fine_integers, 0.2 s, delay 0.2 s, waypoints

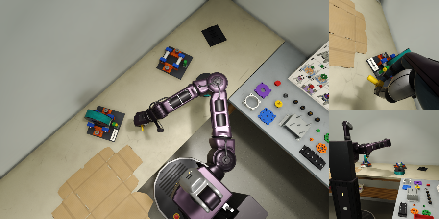R 441 -49 200, 0 0 -100, 62 78 0, 2, tips 14 30 104, 14 51 105, 6 38 52, -9 36 47, -18 35 42. Base. Camera 172 45 1305, 21 -20 -96, -70 -71 -1
44083,-4891,19985,10382,29649,-9,244,1383,2963,10440,1368,5140,10516,552,3795,5247,-894,3585,4661,-1840,3503,4231,0,0,0

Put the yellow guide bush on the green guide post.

47666,-11229,17985,14784,27674,-27,0,1437,4591,9805,1547,3588,9959,552,3798,5239,-913,3607,4630,-1776,3408,4316,-10,56,-6
